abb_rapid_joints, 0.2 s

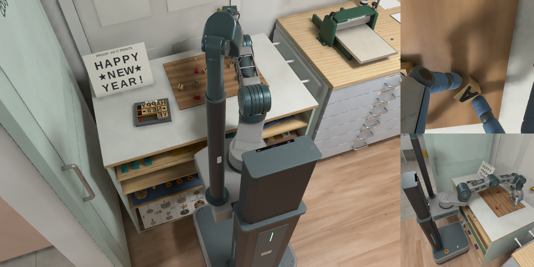R joints 30 -21 69 32 15 71 23, 769 -204 32, 11 -10 -99, 69 -71 15, 30, tips 0 -25 157, 124 0 138, 0 24 158, -124 0 138. Torso joints 586. Base. Camera -624 350 1206, 60 -15 -78, -30 -95 -5
MoveAbsJ [29.6,-21.5,68.9,31.9,14.8,71.5,23.4], vmax, fine, tool0;
g_MoveTo 29.7;
Set_thumb [0.0,-24.6,156.9];
Set_index [124.0,0.0,138.0];
Set_middle [0.0,24.1,157.5];
Set_ring [-123.7,0.0,138.5];
Set_torso [585.6];
Set_base [0.0,0.0,0.0];

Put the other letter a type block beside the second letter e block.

MoveAbsJ [29.5,-21.3,69.0,31.8,14.9,71.5,23.4], vmax, fine, tool0;
g_MoveTo 20.8;
Set_thumb [0.0,-20.6,157.9];
Set_index [123.5,0.0,138.5];
Set_middle [0.0,19.1,157.5];
Set_ring [-123.9,0.0,138.1];
